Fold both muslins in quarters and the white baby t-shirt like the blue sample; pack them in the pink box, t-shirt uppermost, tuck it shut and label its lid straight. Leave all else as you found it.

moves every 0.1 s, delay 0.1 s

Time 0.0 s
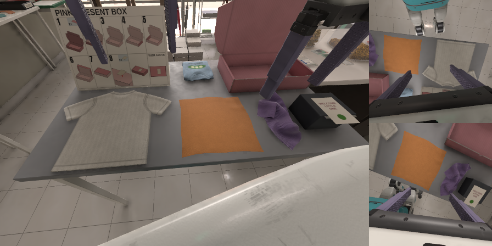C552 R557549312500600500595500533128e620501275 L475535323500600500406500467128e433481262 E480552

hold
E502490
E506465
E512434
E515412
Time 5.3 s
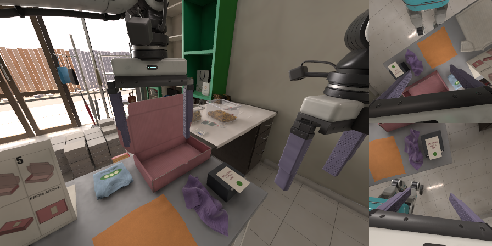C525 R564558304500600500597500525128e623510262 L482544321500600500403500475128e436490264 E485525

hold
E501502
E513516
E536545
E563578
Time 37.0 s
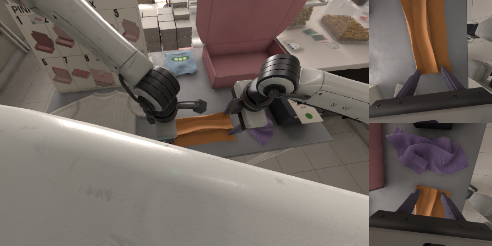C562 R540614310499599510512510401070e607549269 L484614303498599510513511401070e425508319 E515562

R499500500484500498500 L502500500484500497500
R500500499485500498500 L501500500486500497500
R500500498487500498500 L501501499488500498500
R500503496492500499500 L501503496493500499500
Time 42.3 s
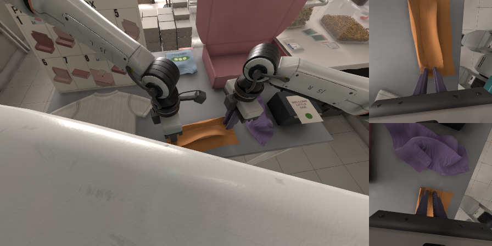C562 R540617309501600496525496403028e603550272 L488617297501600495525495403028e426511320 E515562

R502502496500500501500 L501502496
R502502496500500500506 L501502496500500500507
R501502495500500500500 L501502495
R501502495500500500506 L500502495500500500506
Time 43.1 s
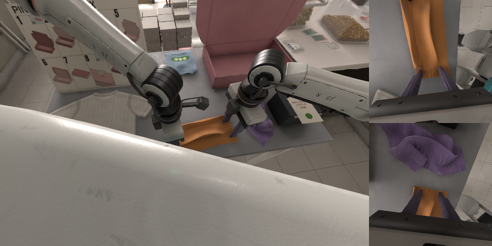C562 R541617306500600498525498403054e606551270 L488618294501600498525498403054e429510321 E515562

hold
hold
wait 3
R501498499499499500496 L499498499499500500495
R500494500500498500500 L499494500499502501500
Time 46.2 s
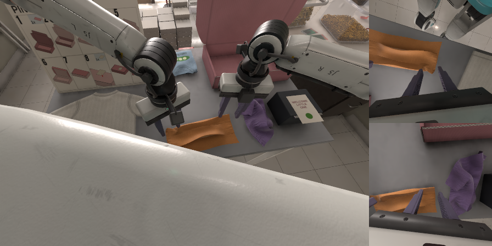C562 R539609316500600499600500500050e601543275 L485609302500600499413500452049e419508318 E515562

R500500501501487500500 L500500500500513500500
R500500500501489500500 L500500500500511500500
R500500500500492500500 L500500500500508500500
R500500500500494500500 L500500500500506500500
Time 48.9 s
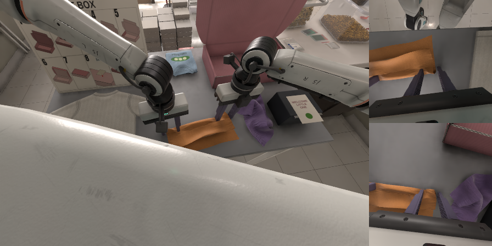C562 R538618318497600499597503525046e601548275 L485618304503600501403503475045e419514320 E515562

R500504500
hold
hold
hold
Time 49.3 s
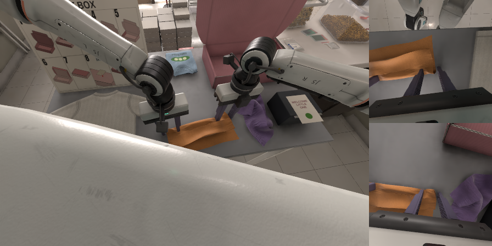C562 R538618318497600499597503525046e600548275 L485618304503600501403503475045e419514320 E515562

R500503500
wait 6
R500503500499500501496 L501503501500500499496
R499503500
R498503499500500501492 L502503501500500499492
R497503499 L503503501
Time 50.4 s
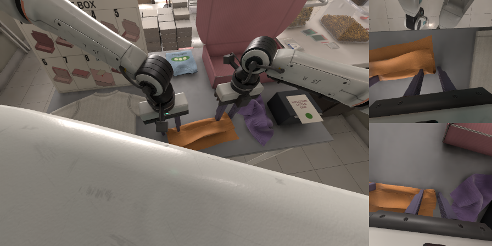C562 R538618318497600499597503525039e601548275 L485618304503600501403503475046e419514320 E515562

R496503499499500501495 L503503501500500499494
R496503499 L503503501
R497503499500500501496 L502503501500500499496
R496503498
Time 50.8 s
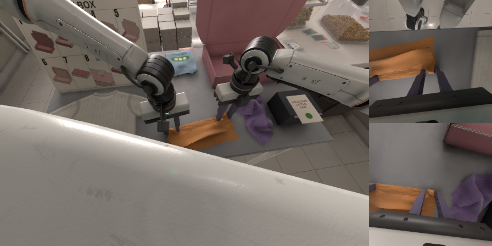C562 R537618318497600499597503524031e600548275 L486618304503600501403503475030e420515320 E515562

R497503499499500501496 L501503501500500499496
R497503499499500502500 L502503501
R498504499499500502496 L502502501500500499496
R497504499 L503503501
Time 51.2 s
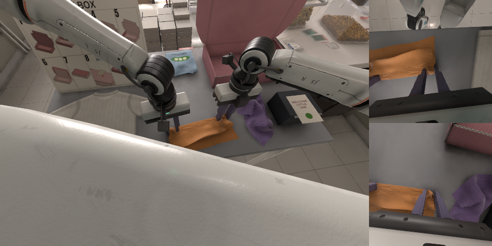C562 R536618318496600499597504524023e600548275 L487618305504600501403504475023e420515320 E515562

R496504499500500501496 L502503501500500499496
L503503501
R496503499499500502495 L502502501500500498496
R495503498
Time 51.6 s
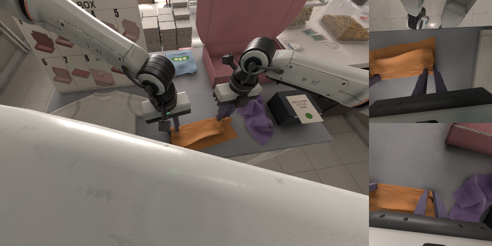C562 R535618318495600499597505525015e600548275 L488618305505600501403505475015e419515320 E515562

R497504499499500502496 L501503500501500499496
R496504499499500503500 L502503501501500498500
R497503499499500503494 L504502501500500498493
R495503498499500502494 L506502502500500498493
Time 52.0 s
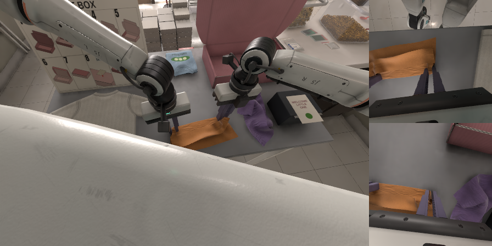C562 R534618318492600498597508524004e601549275 L488618305508600502403508475005e419515320 E515562

R498504499 L503502501500500499500
hold
hold
hold
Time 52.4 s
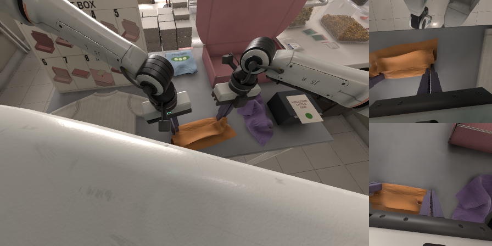C562 R533618317492600498597509524004e600549275 L489618305509600502404509475004e419515320 E515562

hold
hold
R499505499
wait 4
R499500499500499501500 L500498500
R500495499 L500493500
R501487497500500500500 L501486499500501500500
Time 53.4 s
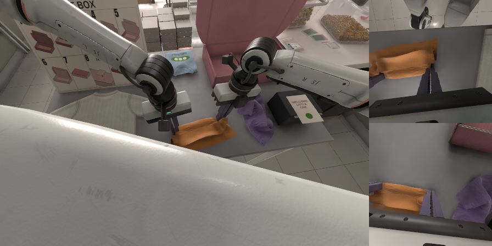C562 R533617317491600498596509525003e601548275 L489616305509600502404509475004e418515319 E515562

R501481494500502500500 L500481497500502500500
R501477491500503500500 L500478495500503500500
R502476488500503500500 L500476494500503500500
R502475488500503500500 L500475494500503500500
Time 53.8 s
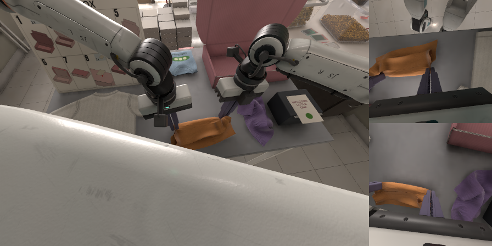C562 R534607313491600498597509521003e603544274 L489607303509600502403509479004e416510317 E515562

R502474490500503500500 L501474495500503500500e496484493
R501474493499503500500 L500474497500503500500
R501473496499503500500 L500474499500503500500
R500473498500502500500 L500473501
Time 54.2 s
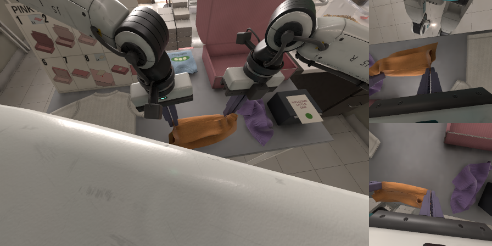C562 R534595310491600499598509517003e605539273 L489595302509600502402509483004e413504314 E515562

R501473498500502500500 L500473502500502500500
R501475498 L500475502499502501500
R500479499499502500500 L499479502499502501500
R500486500 L500485503
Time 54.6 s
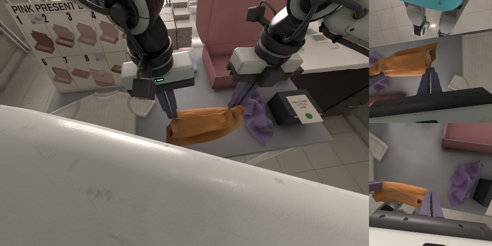C562 R535584309491600499599509514003e605533273 L489584303509600501401509486004e410501312 E515562

R500491500 L500491502e498494496
hold
R500499500
hold
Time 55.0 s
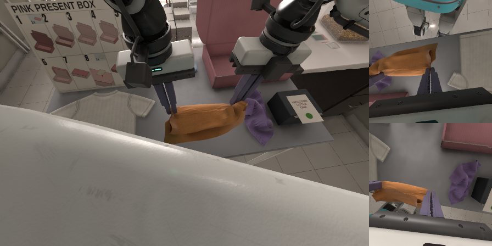C562 R535582309491600498599509514003e604532274 L489581303509600501401509486004e410499310 E515562

hold
L500500500
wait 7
R500500502502500500500 L500500501502501500500
R500499504503500500500 L499500503503501500500
R500499506505500501500 L499499506505500501500
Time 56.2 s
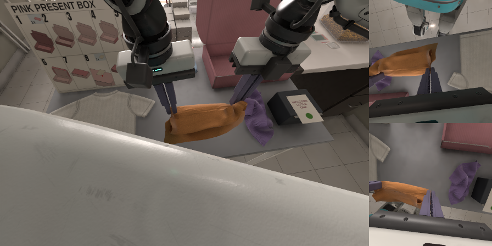C562 R535582310491600500599509514003e605532273 L489581303509600503401509487004e410498310 E515562

R499499509508500501500 L499499510508500501500
R498498512512500502500 L499498513512500502500
R498497516514501502500 L498497515514500502500
R498497517515501502500 L497497517515500502500
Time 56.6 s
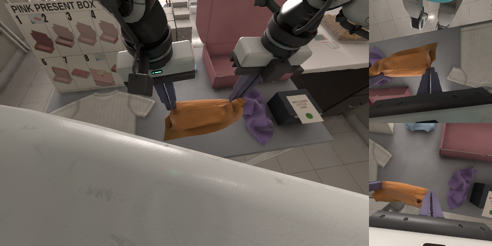C562 R534581314489598514598509515003e607532271 L489581308507598517401509488004e413495309 E515562

R497497518516500502500 L497498518516500502500
R497497518517500502500 L497498518517500502500
R498497518517500502500 L498497518517500503500e517486497
R498497518516500502500 L497497518516500503500e519486497
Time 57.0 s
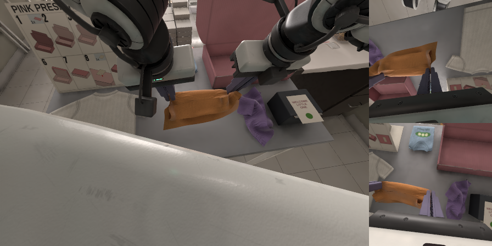C562 R533580322486591538598508516003e611534268 L487580316504591540401508491004e419490308 E515562

R498498518516500503500 L498497518516500502500
R498497519517500503500 L498497518517500502500
R497497518517500502500 L497497518517500503500
R497497518516500502500 L497497518516500503500
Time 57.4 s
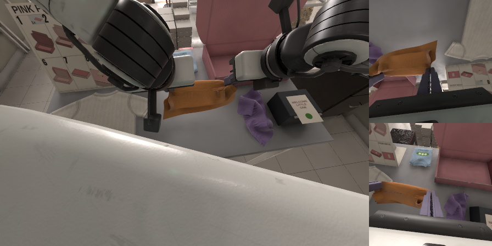C562 R532579330483578560598507518003e613539264 L487579324501578562401507493004e428486308 E515562

R497497518516500502500 L497498518516500502500
R498497518516500502500 L498498518516500502500
R498497517515500502500 L498497516515500502500
R499498514513500502500 L498497513512500502500
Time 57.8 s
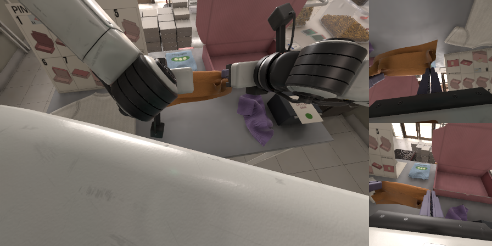C562 R531578338481561577598505520003e614545262 L486578332499561579400506494004e440487309 E515562

R499498510510500502500 L498499510509500501500
R499498507506500501500 L499499507507500501500
R499499504504500500500 L499499504504500501500
hold
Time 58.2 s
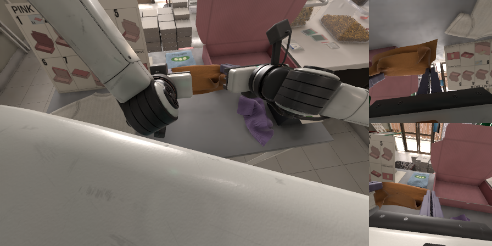C562 R531577342480551584598504520003e614549261 L485577336498550587400505495004e445488310 E515562

hold
hold
hold
hold
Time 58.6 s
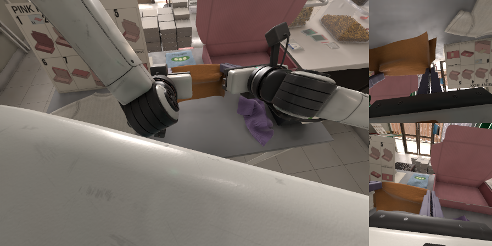C562 R530577342480550584598504521003e614549261 L485577337498550587400505495004e445488310 E515562

hold
hold
hold
hold
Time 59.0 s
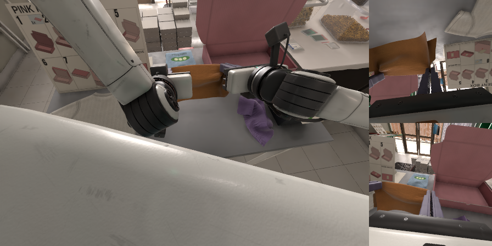C562 R530577342480550584598504520003e614549261 L485577337498550587400505495004e445488310 E515562

hold
hold
hold
hold
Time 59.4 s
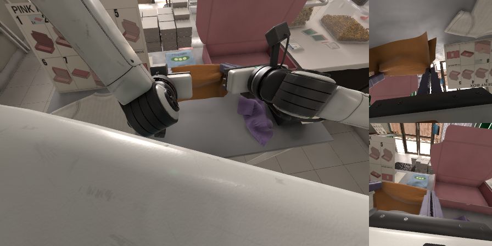C562 R530577342480550584598504520003e614549261 L485577337498550587400505495004e445488310 E515562

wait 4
R500500499 L500500498
R499500496498500500500 L500500496498500500500
R499500492496500500500 L500500493496500499500
R497500489495500500500 L499500491496499499500
